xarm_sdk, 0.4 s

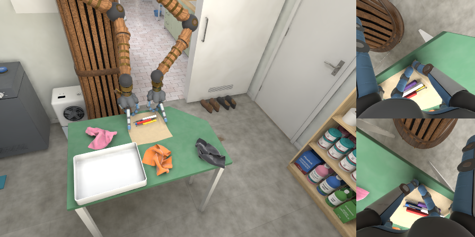R 341 128 859, 0 0 -100, 18 98 0, 4, tips 0 -1 180, 143 0 161, 0 23 179, -146 0 158. L 337 325 858, 0 0 -100, -18 98 0, 5, tips 0 1 179, 146 0 158, 0 -23 178, -146 0 157. Base. Camera 1378 15 1860, -64 30 -70, 34 94 9
right.set_servo_cartesian([340.7, 128.4, 858.8, -179.9, -0.1, 169.7])
right.set_gripper_position(19)
right.move_thumb(0.0, -1.4, 179.7)
right.move_index(142.7, 0.0, 160.6)
right.move_middle(0.4, 22.6, 178.7)
right.move_ring(-145.8, 0.1, 157.8)
left.set_servo_cartesian([336.5, 324.7, 858.1, 180.0, 0.2, -169.9])
left.set_gripper_position(20)
left.move_thumb(0.0, 1.3, 178.8)
left.move_index(146.0, -0.1, 157.6)
left.move_middle(-0.2, -23.0, 178.5)
left.move_ring(-146.3, 0.1, 157.2)
base.move(0.0, 0.0, 0.0)

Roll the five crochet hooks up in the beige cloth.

right.set_servo_cartesian([341.0, 130.5, 855.7, -179.9, -0.2, 169.7])
right.set_gripper_position(0)
right.move_thumb(0.0, 10.6, 168.7)
right.move_index(132.2, 0.0, 168.6)
right.move_middle(0.4, -0.4, 166.7)
right.move_ring(-134.8, 0.1, 166.5)
left.set_servo_cartesian([337.1, 323.9, 855.2, 179.9, 0.1, -170.0])
left.set_gripper_position(0)
left.move_thumb(0.0, -10.5, 168.8)
left.move_index(134.6, -0.1, 166.4)
left.move_middle(-0.2, -0.2, 166.6)
left.move_ring(-134.1, 0.1, 166.8)
